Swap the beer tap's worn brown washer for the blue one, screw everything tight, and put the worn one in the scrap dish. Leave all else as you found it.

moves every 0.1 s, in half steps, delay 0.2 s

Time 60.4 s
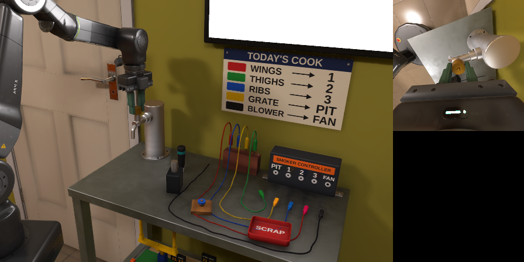C522 R449595529500600500555500584030e395500462

R497498499502388499500
R499498498502388499500
R499498498500388500500
R497498499500394500500
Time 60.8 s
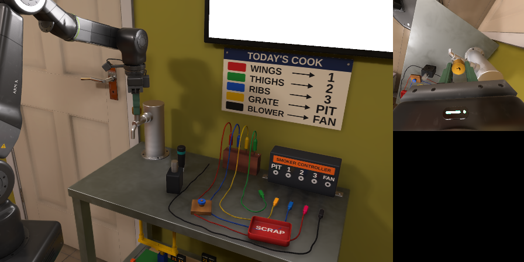C522 R449595529500600500475500597030e395500462

R497498499500434500500
R499498496500476500500
hold
R497498499
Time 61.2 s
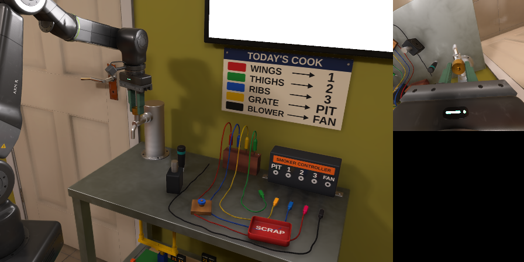C522 R449595528500600500424500565030e395500462

hold
hold
R499484498
R499470498
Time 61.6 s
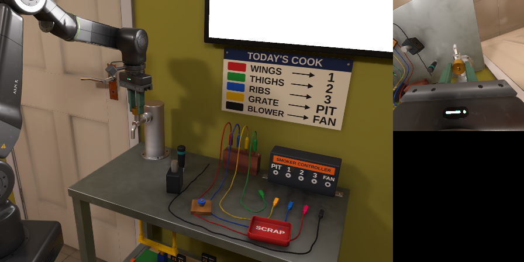C522 R449595528500600500424500565030e395500462

R499462496
R498462494502502499500
R502462480500512500500
R510466459500526500500
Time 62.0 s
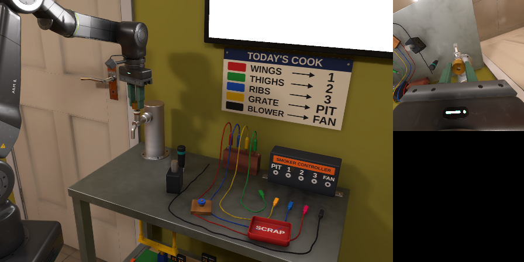C522 R449589528500600500424500565030e395499461

R518478433500546500500
R522494413500562500500
R524520412500574500500
R520546422497580499500
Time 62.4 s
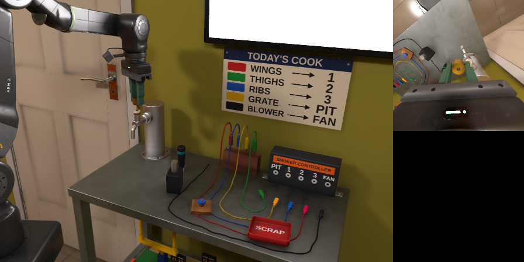C522 R452584518500600500443500582030e393497454

R514570441497582499500
R510584459499580498500
R506594475500576500500
R503598482500572500500
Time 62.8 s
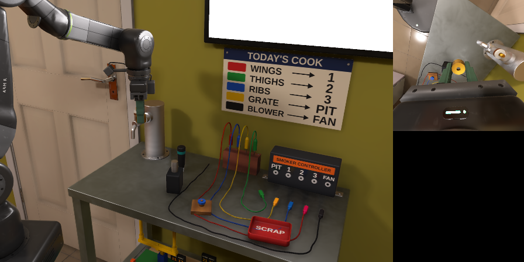C522 R456596503500600500499500600030e393495448

R500598487500568500500
R501596489500566500500
R501596491499566498500
R501596491499562498500
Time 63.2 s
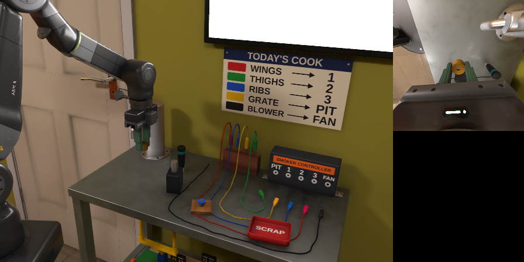C522 R457617499499600500550500587030e400499455

R500588494500546500500
R498576494500530500500
R499554496502514499500
R497532499502504499500
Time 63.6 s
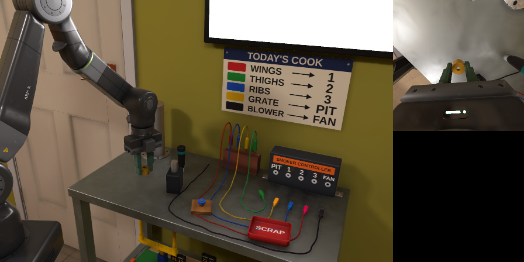C522 R458637498499600500579501561030e409505465

R497516499
R497508499
hold
hold
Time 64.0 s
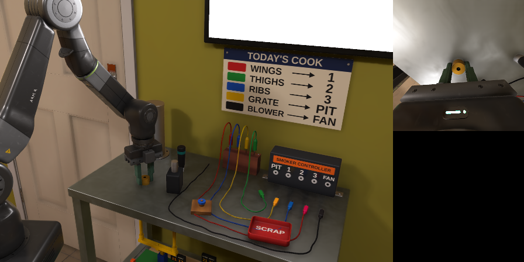C522 R458644498500600500582500558030e413509470

R499502498500500500519
hold
hold
hold
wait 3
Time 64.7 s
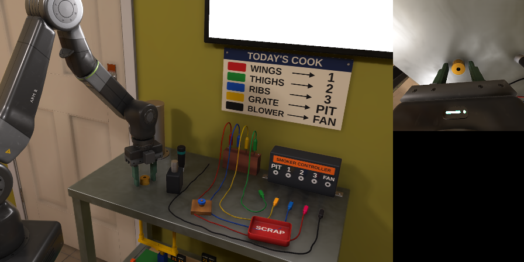C522 R458645498500600500582500558049e414510470

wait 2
R498474501
R496448501499502498486
R496432506501510497500
R494426515505518496500
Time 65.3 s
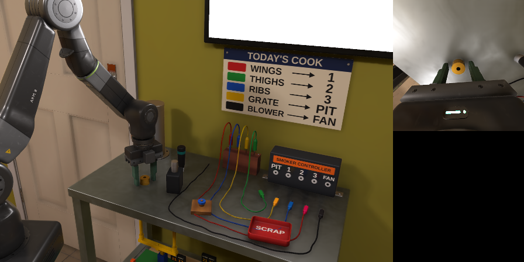C522 R458643498499600500582500558049e413509469

R494418525509530495500
R490412533513540494500
R489410537516546492500
R489410537519548494500
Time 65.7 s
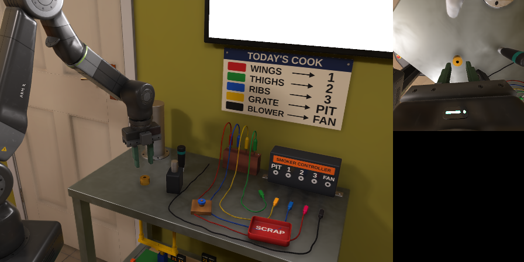C522 R457627501503600503589496546035e404502461

R490408539522546495500
R490408541522546497500
R488412542523548499500
R486414547526548502500
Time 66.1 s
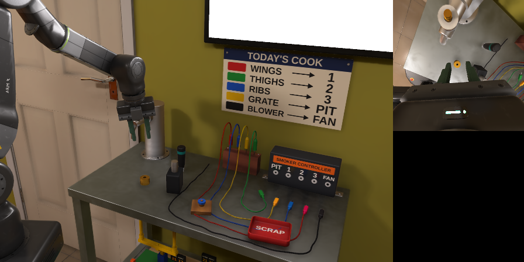C522 R455607509511598515598488512035e393496450

R483422556529550505500
R481440565530550507500
R482484561524540509500
R486522547517526507500
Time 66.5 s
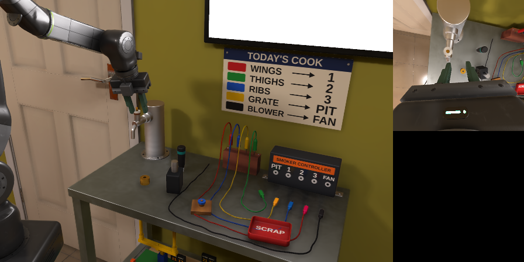C522 R452589520517594528596490474035e386493442

R494538525508514504500
R498530507
R497518499502500499500
R497508497
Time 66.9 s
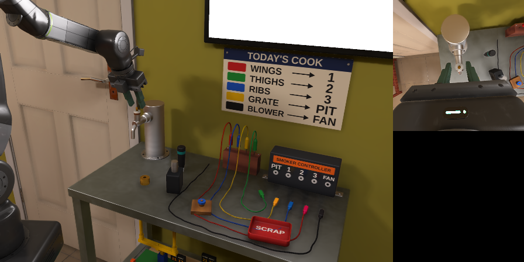C522 R450591530520591535588499453035e386494446

R499502498
hold
hold
hold
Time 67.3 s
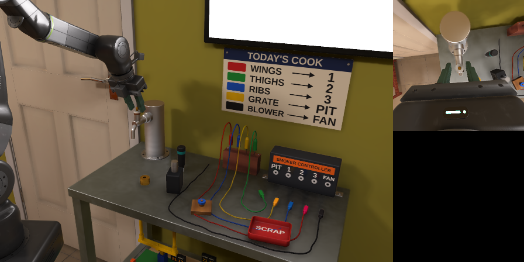C522 R450593530520591536588499453035e387494447

hold
R499500498500500500488
R501500496500500500484
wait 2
R497500499
hold
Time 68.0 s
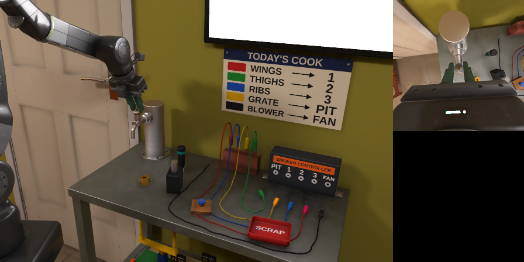C522 R450594530520591536588499453021e387494447

hold
R499488498
R499476498
R499468498
R497466497
R486464482
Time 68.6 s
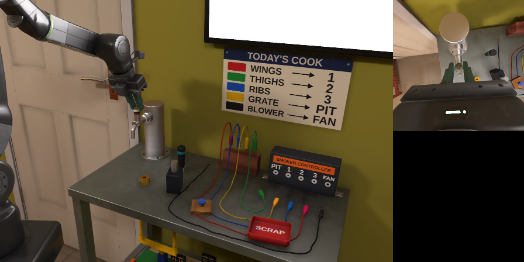C522 R450591530520591536588499453021e386494446

R473468463
R460490442501498502500
R452520430499498503500
R457556440
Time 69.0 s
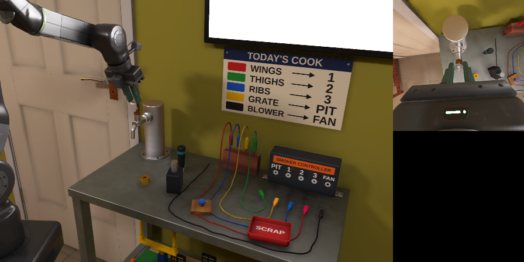C522 R447584526520591536588499453021e383492439

R470584459
R484600476498498501500
R491604486
R493606492
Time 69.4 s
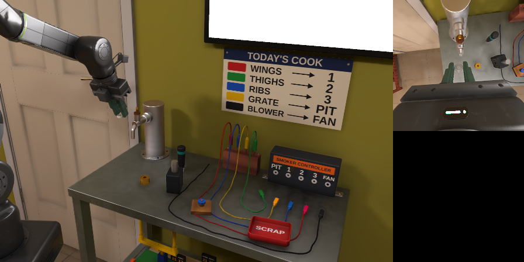C522 R439595514519591536589500454021e379491432

R493604492498500501500
R493604492
R496602493498498501500
R496594495
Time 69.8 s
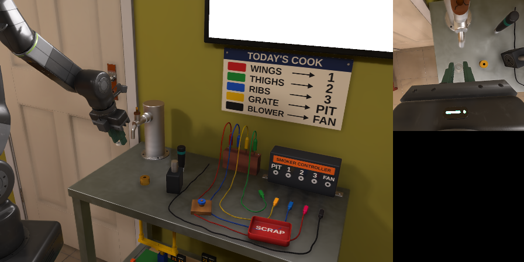C522 R437618511518592535589500454021e386494446

R497582497
R497558497
R499536498
R499518498
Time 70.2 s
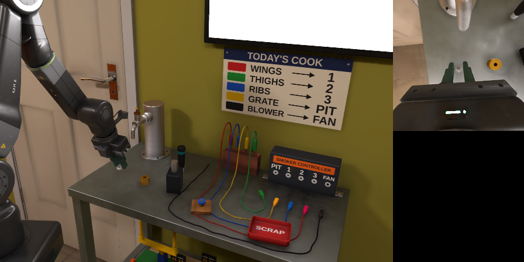C522 R437638510517592534589500455021e395501464

R499508498
R497502499
hold
hold
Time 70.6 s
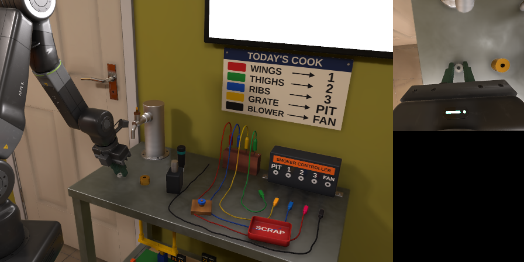C522 R437644510518592535589500455021e398504470

R499500498500500500513
hold
hold
hold
R498500501
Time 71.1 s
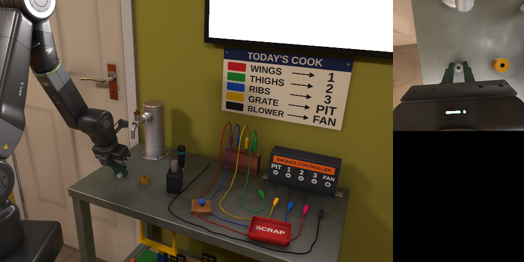C522 R437644510518592535589500455021e398504470

hold
hold
hold
R499486498
R499472498
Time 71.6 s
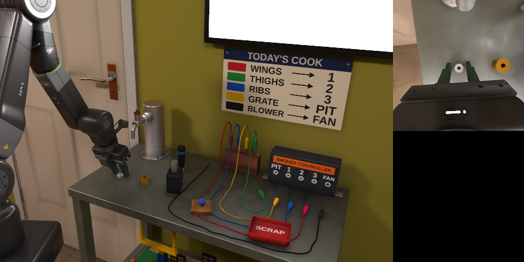C522 R437644510517592535589500455034e398504470

R500448500
R501426502
R501408504502502499500
R503402503
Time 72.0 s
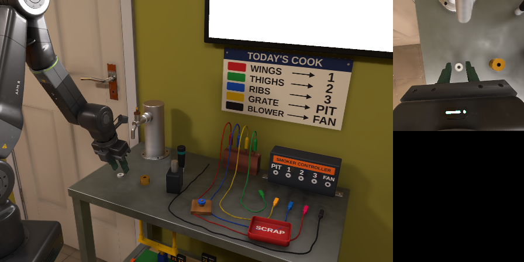C522 R437638510518592535589500455034e395501464

R504398505
R504398505503500501500
R505398509
R508400512502502499500
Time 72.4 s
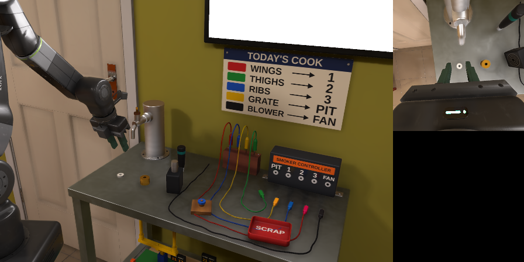C522 R437617511518592535589500454034e386494446

R515402520
R521410531502502499500
R536436551
R545468567501500497500
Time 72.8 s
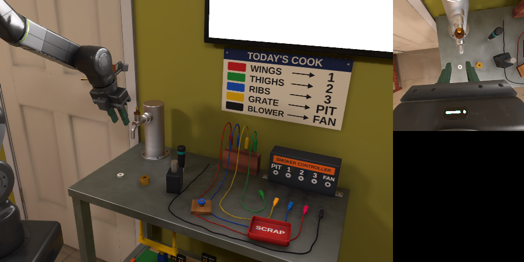C522 R439596514518591537589501454034e380491433

R544506563
R532530546
R516536524502502499500
R504530507
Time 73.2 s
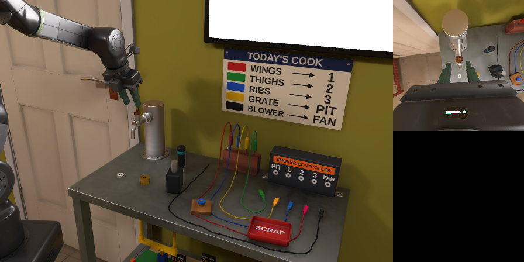C522 R448588526519591537588500453034e384492441

R497518499
R497508499
R497502499
hold
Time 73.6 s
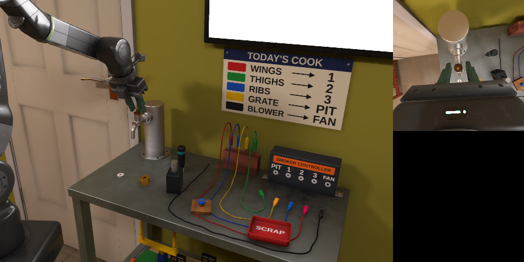C522 R450594530520591537588500452034e387494447

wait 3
R499500498500500500487
R497502499500500500484
hold
hold
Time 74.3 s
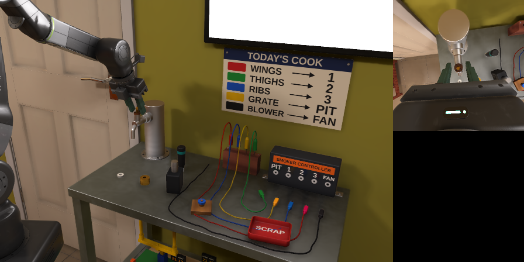C522 R450595530520591537588500453034e387494447

hold
hold
R499498498500500500496
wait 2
R499484498
R499468498
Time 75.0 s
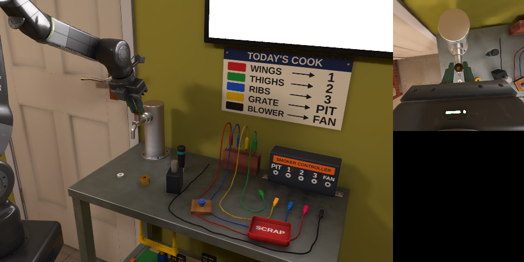C522 R450595530520591537588501453021e387494447

R499456498
R501454496
R513456483501504497500
R533462466499508498500
